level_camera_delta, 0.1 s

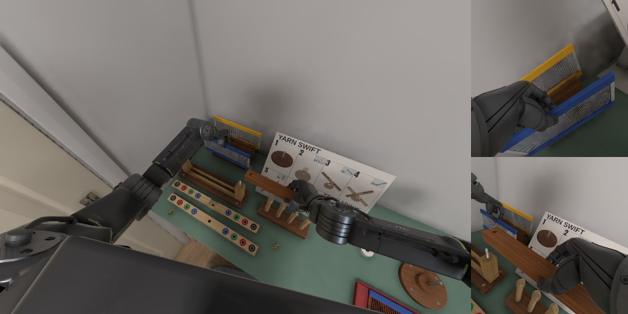R 175 546 244, -36 91 21, 35 -8 94, 29, tips 12 18 105, 17 61 105, 3 58 105, -11 56 103, -23 57 92. L -45 625 518, 15 99 -7, -49 1 -87, 4, tips 12 -30 104, 20 -47 105, 5 -48 105, -8 -35 47, -18 -35 43. Base. Head 12 54. Camera 783, 0 81 59, 100 0 0

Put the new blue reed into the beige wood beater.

R499499499500500500485t501522493i500488497m500492497r501496499l500500500 L476501458500500499496t501486495i498508497m500507497r500500500l500501501 B500500500
